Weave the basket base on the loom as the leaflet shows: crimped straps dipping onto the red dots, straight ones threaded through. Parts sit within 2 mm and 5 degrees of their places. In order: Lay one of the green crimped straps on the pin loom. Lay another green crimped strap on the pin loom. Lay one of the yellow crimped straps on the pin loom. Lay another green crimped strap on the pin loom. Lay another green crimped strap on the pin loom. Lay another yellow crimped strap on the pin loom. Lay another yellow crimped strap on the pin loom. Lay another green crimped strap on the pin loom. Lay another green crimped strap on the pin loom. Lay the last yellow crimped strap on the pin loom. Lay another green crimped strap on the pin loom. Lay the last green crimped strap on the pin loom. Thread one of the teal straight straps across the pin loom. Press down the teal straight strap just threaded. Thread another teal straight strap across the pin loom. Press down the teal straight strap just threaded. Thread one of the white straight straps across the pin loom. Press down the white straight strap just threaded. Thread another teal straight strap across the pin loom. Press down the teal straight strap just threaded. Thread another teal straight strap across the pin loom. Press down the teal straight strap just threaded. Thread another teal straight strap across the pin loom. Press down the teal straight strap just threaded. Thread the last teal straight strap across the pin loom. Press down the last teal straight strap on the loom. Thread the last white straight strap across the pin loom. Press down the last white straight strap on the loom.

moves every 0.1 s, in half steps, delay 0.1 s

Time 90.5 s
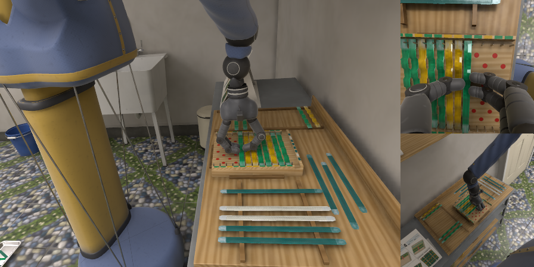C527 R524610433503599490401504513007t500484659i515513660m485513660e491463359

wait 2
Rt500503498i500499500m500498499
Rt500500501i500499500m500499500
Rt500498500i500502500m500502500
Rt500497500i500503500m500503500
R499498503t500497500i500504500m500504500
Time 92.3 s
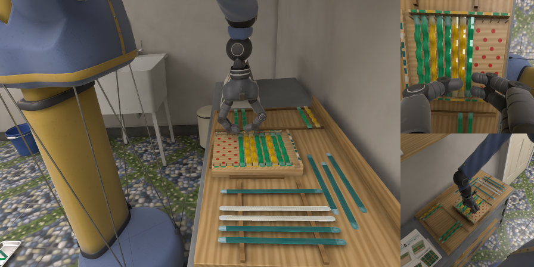C527 R527600451500599490401501512014t500481659i515517660m485517661e499457371

R518500612498500507500
R518498612500500506500e542516596
R518502612500498506500e538518597
R520502614500498506500e534522598
R518506606e528526592
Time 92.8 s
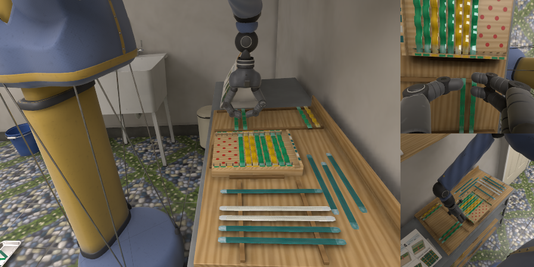C527 R532601481493599489401494511014t500481659i515517660m485517661e511462398

R516512596501500504500e522522588
R512514576e515520569
R506510549e510520541
R502506525
R501502510
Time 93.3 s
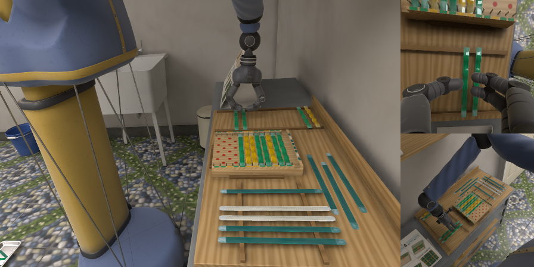C527 R536603500490599489401491511014t500481659i515517660m485517661e517467418

hold
hold
hold
hold
R499510503
R498526501
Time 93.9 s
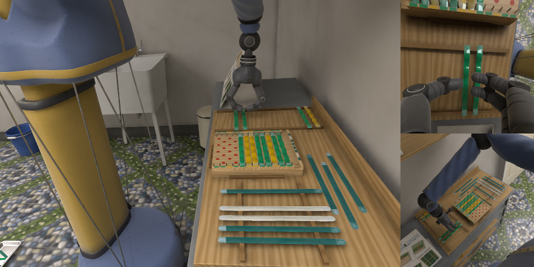C527 R536604501491599490401492511014t500481659i515517660m485517661e517468419

R498540501
R498544501
R498538501
R498524501499498498500
R499510503
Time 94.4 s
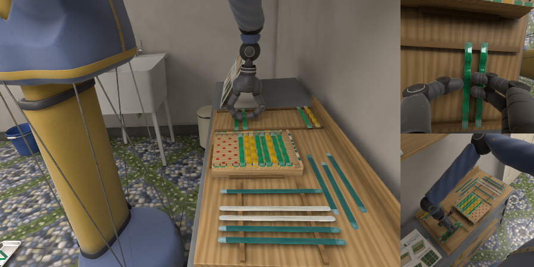C527 R536614501490599490401492511014t500481659i515517660m485517661e517475421

hold
hold
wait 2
Rt500504500i500495500m500495500
Rt500505500m500494500
Rt500505500i500495500
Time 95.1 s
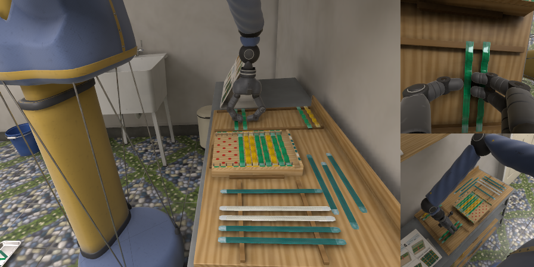C527 R536615501491599490401492511013t500481659i515516660m485517661e517476421

Rt500504500i500495500m500494499
Rt500500499i500498499m500498498
Rt500502497i500497497m500496497
Rt500504496i500496496m500495496
Ri500497498
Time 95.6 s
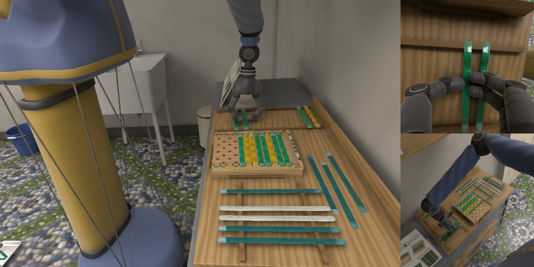C527 R536615501491599490401492511007t500483659i515513661m485513661e517476421

R498494501t500506498
R498478501
R497458499500504500500i500496498
R494440489500522500500
R491430474498544501500e490472448
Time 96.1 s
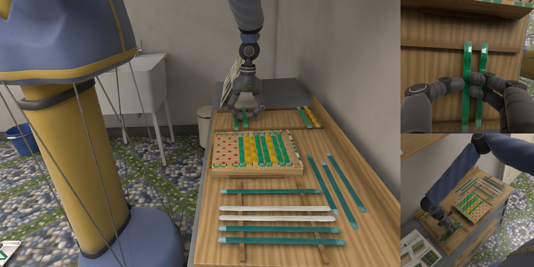C527 R536611500491599490401492512007t500484659i515513660m485513660e517473420

R489442457500572500500e486492422
R485466450501592502500e475518403
R484486448501602502500e469536399
R485492450501604502500
R484498453501604502500
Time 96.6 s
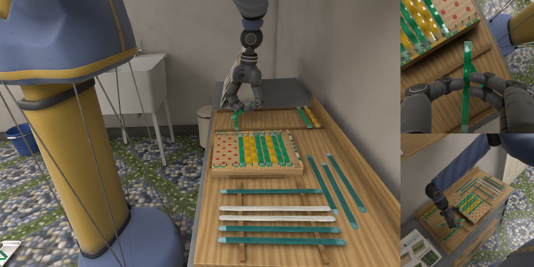C527 R533599490487599498430493571007t500484659i515513660m485513660e512473399

R482500453499606503500
R485500457498604501500e456542416
R486500458500604500500e452536415
R486500458500604500500e448538417
R484500455500604500500e445538420
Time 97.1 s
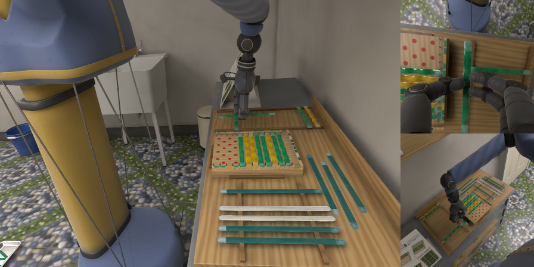C527 R529600478491599510517492598007t500484659i515513660m485513660e500484374

R483502457500602500500e449534431
R483502457500600500500
R482504455500598500500
R483506451500598500500e453524449
R482508447498592501500e465490455
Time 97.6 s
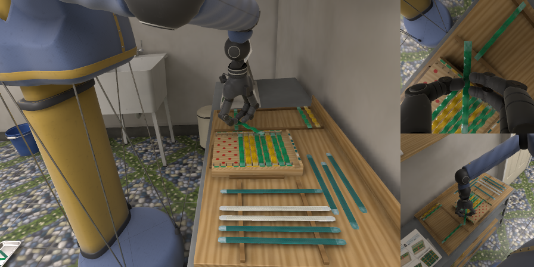C527 R525600465503599513589492545007t500484659i515513660m485513660e487493357

R481512445498580501500t500506496m500496498e468480456
R484514455500550500500e469494464
R488512466500520500500e474502473
R492508482
R496502495
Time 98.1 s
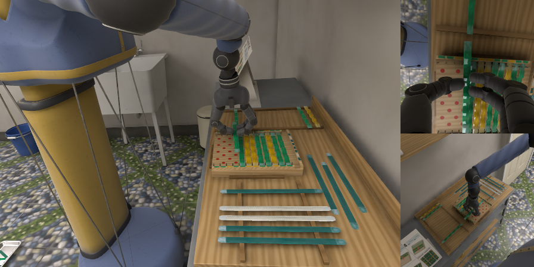C527 R522604452509599510599492490007t500484659i515513660m485514661e479491347

hold
hold
hold
hold
hold
R499498492501502502500
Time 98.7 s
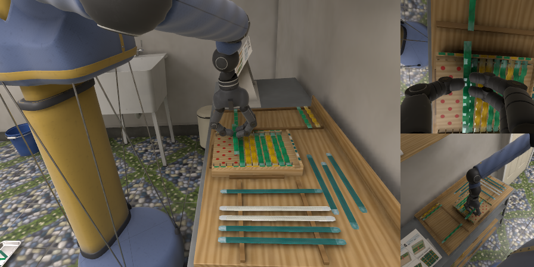C527 R521604451509599510599492490007t500484659i515513660m485514661e478491346

R498500482
R497500473499502504500
R496502472500502506500
R498508477501502508500
R499516484500502506500
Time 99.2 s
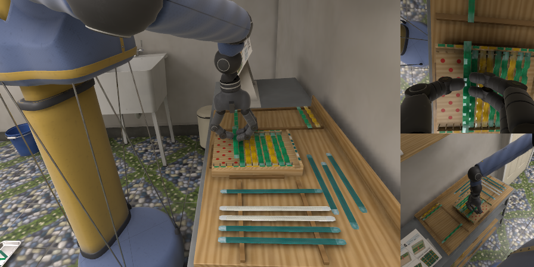C527 R521605446506599510599495488007t500484659i515513660m485514661e475491343

R499516492499502504500
R497512499499502503500
hold
R499500503
hold
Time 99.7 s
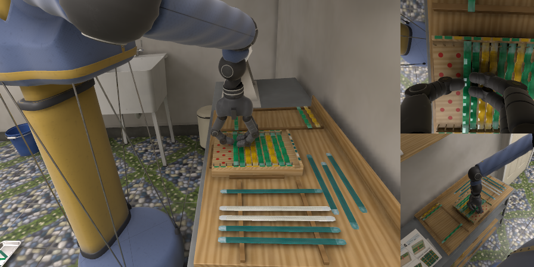C527 R521609443503599510599499487007t500484659i515513660m485514661e474493343

hold
Rt500503498i500498499m500498499
Rt500500501i500499500m500499500
R499498503t500498500i500502500m500502500
Rt500497500i500503500m500503500
Rt500497500i500505500m500504500
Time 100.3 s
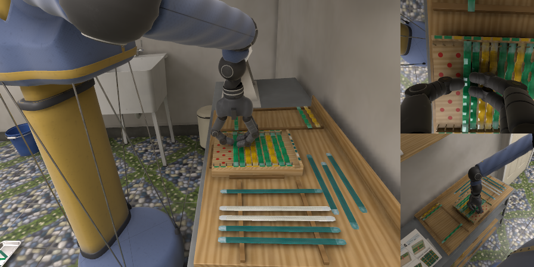C527 R521609443503599510599499487008t500483659i515513660m485514661e474493343

Rt500498500
hold
hold
R499488504t500501500
R502468506
R519450517500492500500e518466511
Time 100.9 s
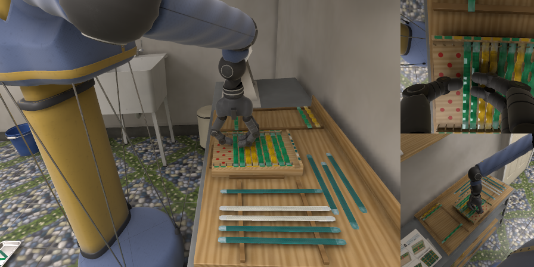C527 R521608443503599510599499487014t500481659i515518660m485518661e474493343

R543442534498476501500
R570452554496458501500
R590474570496444501500
R596492577496436499500e585474604
R596498577495430498500
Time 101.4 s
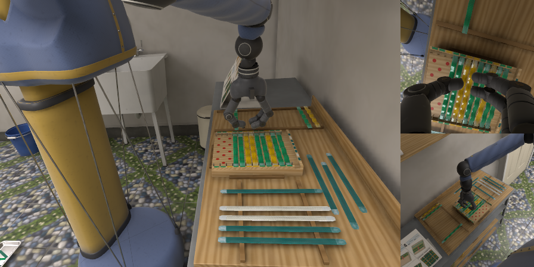C527 R534597453499600509599499514013t500482659i515518660m485518661e487484355

R598496576494424496500
R596496575494422496500m500500499
R598496576496422495500e566468628
R597498577496424495500
R598498576495426493500
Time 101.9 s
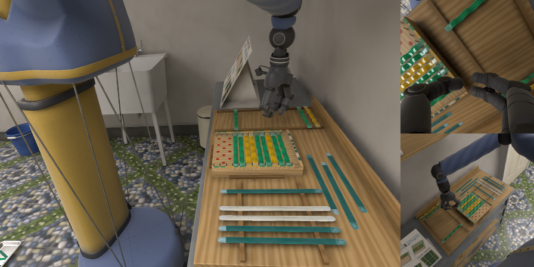C527 R561597473496600503567500574013t500482659i515518660m485517660e507476387

R598498576497432492500
R593500572499442492500
R584504566500454494500e527494620
R570504554498470494500
R547504537499486496500
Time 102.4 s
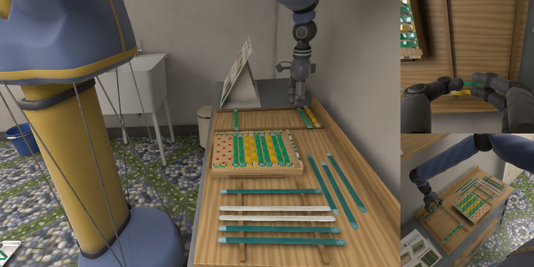C527 R586598492498600500516500599013t500482659i515518660m485517660e517471420

R523504517
R508502506
hold
hold
hold
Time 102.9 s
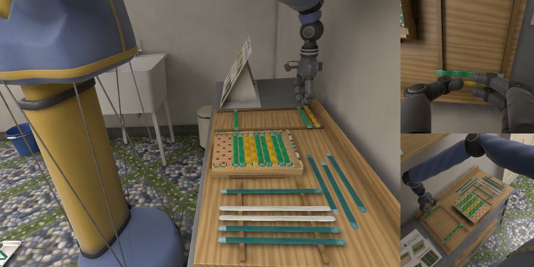C527 R593599497499600499510501599013t500482659i515518660m485517660e518472431

hold
hold
hold
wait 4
R497508499
R497522499
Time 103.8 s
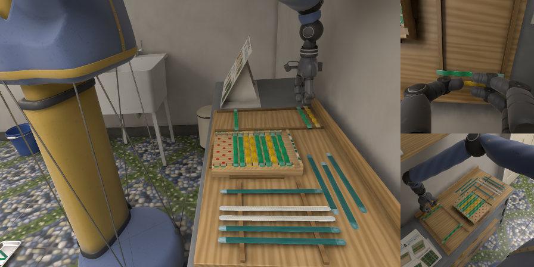C527 R593599497500600499510501599013t500482659i515518660m485517660e518472430

R498538501
R500548500499500498500
R500550500
R498546501
R498532501
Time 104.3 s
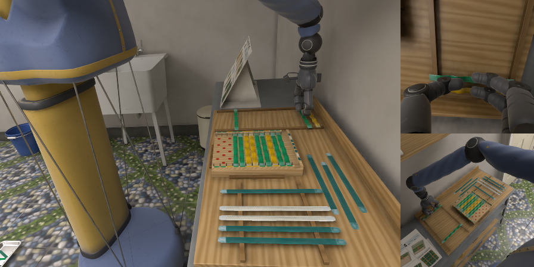C527 R593611496500600499510501599013t500482659i515518660m485517660e518479432

R498518501
R498506501
R496502501
Rt500499500
hold
hold
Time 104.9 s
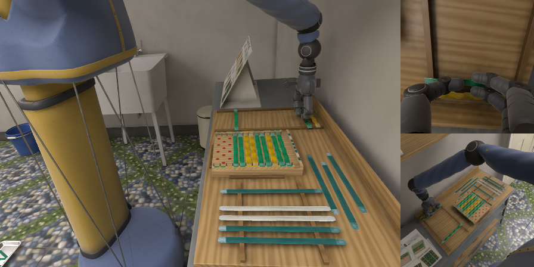C527 R593615496500600499510501599013t500482658i515518660m485517660e518483433

hold
R496502501t500499501m500500501
R486502503
R476502504
R463502504t500498502
R454502503m500501501e497498473
R449502505e497498473
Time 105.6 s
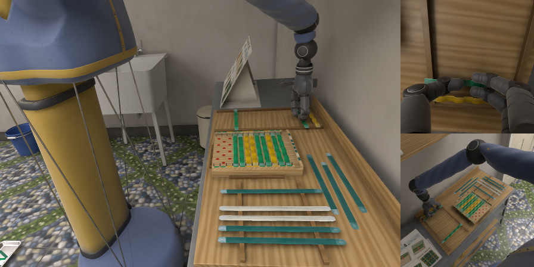C527 R589615497501600499510501599013t500482658i515518660m485517660e517483430

R449502505e498504475
R453502506501502502500e497506478
R457504504e495506479
R468504505t500498502m500502501e495506485
R478504503e498506494
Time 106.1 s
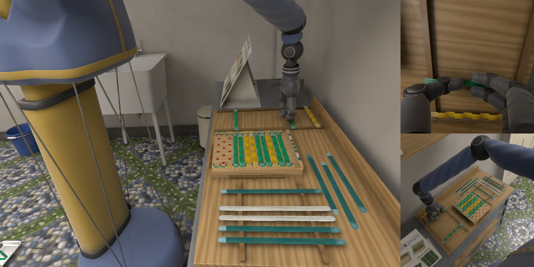C527 R578615498501600499511501599013t500481658i515518660m485517660e517481423

R488504502
Rm500502502
hold
Rt500498503
R496500501
R496486501
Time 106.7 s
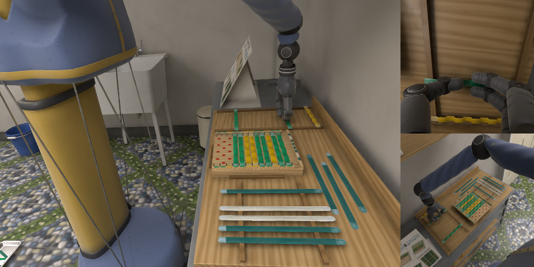C527 R575615498500600499511501599013t500482658i515518660m485517660e516481422

R496466501
R504436501t500499500m500500499
R519416500t500501498m500499499
R552428499500498500500
R584454498e509478556
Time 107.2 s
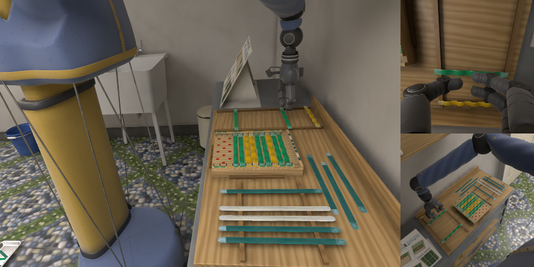C527 R578601498501600500511500599015t500480660i515518660m485518661e517474419

R597484498e507496576
R590498498
R561508498
R536504500
R516500499
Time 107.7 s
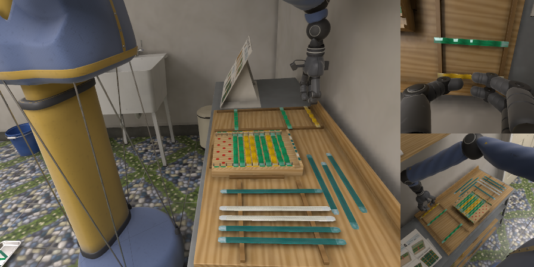C527 R599599497499600500510500599014t500481659i515518660m485518661e518473435

hold
R498500501
R498500501
hold
hold
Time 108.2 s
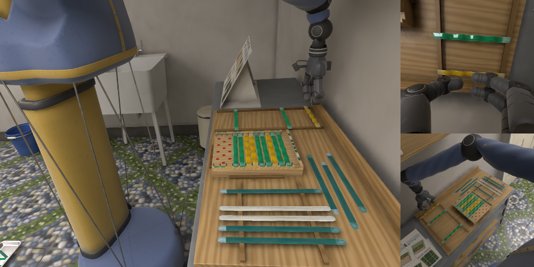C527 R601599497500600499510501599014t500481659i515518660m485518661e518474437

hold
R497508503
R497520503
R497538503
R499548503
R497552503
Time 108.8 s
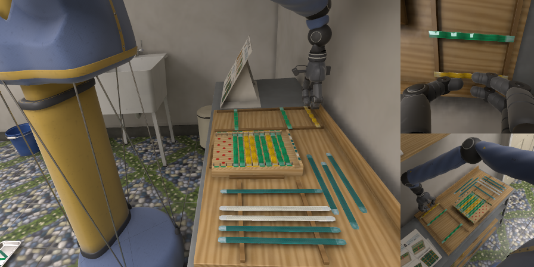C527 R601605497500600500510500599014t500481659i515518660m485518661e518477439

R498546501
R498532501
R498518501
R496506501
hold
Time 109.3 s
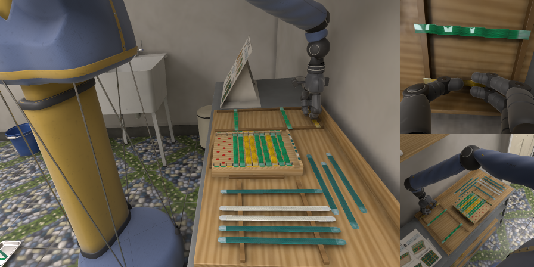C527 R601615497500600499510501599014t500481658i515518660m485517660e518485442

hold
R485502501
R473502503
R459502504
R451502504
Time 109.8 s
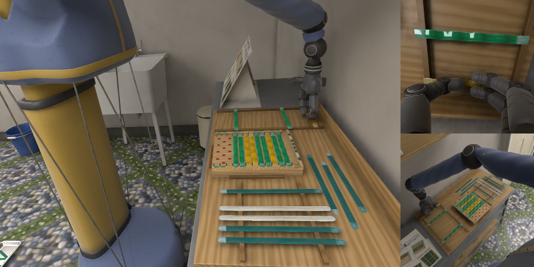C527 R598615498501600499510501599013t500481658i515518660m485517660e518484440

R449502505e496496465
R453502504e496496470
R463502504e499502484
R473502503e499506492
R484502503m500501501
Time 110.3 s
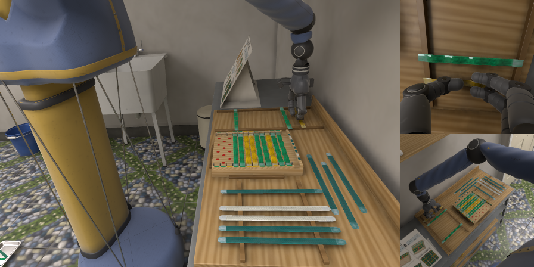C527 R588615499501600499510501599013t500481658i515518660m485517660e517482430

hold
Rt500499502
hold
R496500501
R496486501
R498472501500494500500
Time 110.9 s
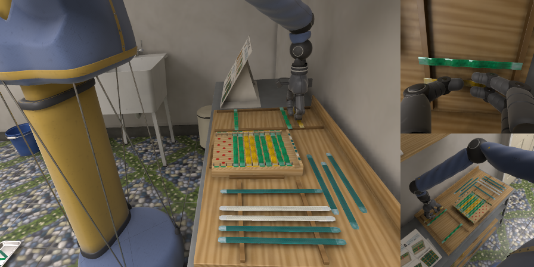C527 R586614499500600499510501599013t500482659i515518660m485517660e517482429

R499468498501468502500t500499500
R499476498499440504500t500500499
R498486501498420507500e503462539
R499488503498410507500t500501499m500500499e507458551
R500490500496404508500
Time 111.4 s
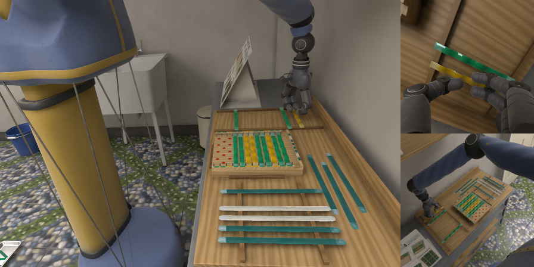C527 R586609498497600498464500593014t500481659i515518660m485518661e518474432

R501490502496404506500
R498490501495404504500
R497488499492408503500
R499486498494418502500e499480532
R501486496494432502500e502504506
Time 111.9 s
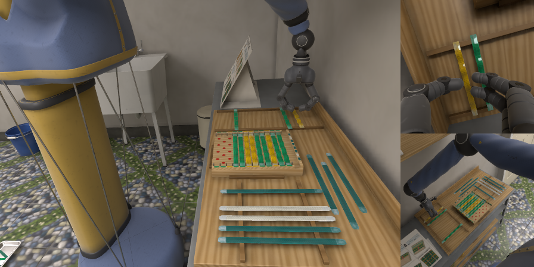C527 R587607498497600491406500534014t500481659i515518660m485518660e519462444

R500484489496460501500e503516484
R502484487e501516485
R502490487e500514489
Re502516493
R500496500
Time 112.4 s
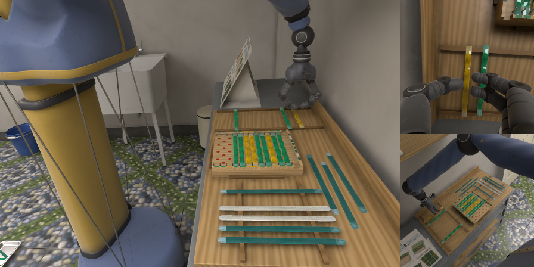C527 R588604495499599489400500510014t500481659i515518660m485518660e519463442

hold
hold
R496498501
hold
hold
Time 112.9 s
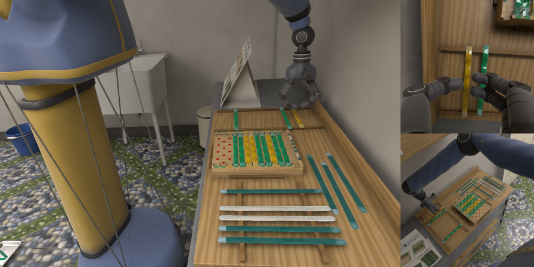C527 R588604495499599488400500510014t500481659i515518660m485518660e519464441

R498512501e502534499
R498526501e501556496
R496542501500502500500e496568495
R496544501e497570499
R496536501
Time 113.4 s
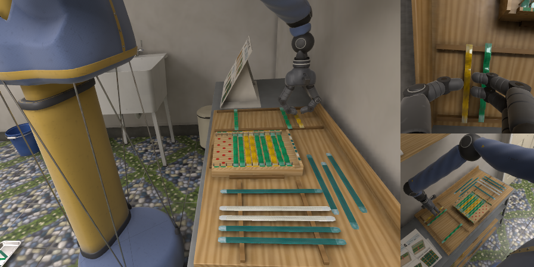C527 R588611495498599489401500511014t500481659i515518660m485518660e519472440

R498522501
R496508501
hold
R498498501
hold
hold
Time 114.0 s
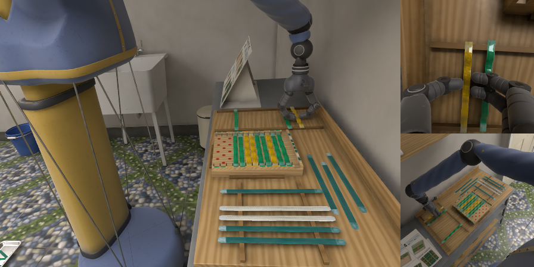C527 R587615496499599488401500511014t500481659i515518660m485518660e518479440

hold
Rt500505500i500495500m500496501
hold
Ri500495500m500495500
Rt500504500i500494500m500495500
Rt500500499i500498499m500498499
Rt500502498i500497498m500497498
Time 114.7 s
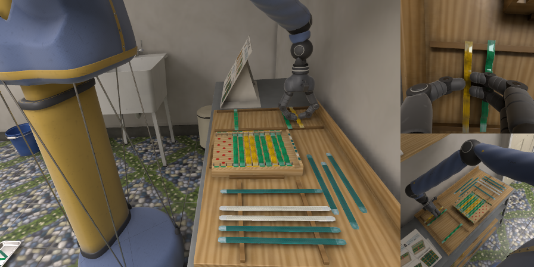C527 R587615496499599488401500511007t500485660i515514662m485514661e518479440

Rt500504496i500496496m500496496
Ri500497497m500496497
R498488501t500506497i500496498
R498470501
R489446493
